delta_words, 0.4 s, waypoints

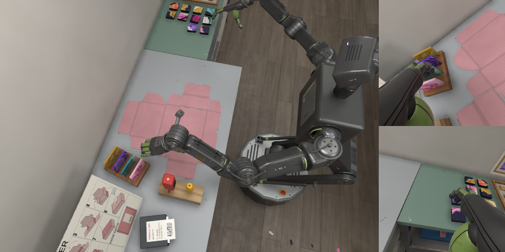R 191 1015 1088, -17 92 -36, -89 2 46, 96, tips 15 -36 106, 21 130 107, 4 130 108, -13 131 105, -31 125 83. L -112 991 356, 18 98 -4, 97 -18 -18, 96, tips 15 36 106, 21 -130 107, 4 -130 108, -13 -131 105, -30 -123 86. Base. Camera 2025, -1 90 43, 100 1 0

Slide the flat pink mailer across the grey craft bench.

R left 118 down 77 near 91 tipnear 2 ccw 4 tipright 7t500500500m500500500r500500500l500500499 L near 1 tipaway 0t500500501i500500501m500500500l499498497 B500500500
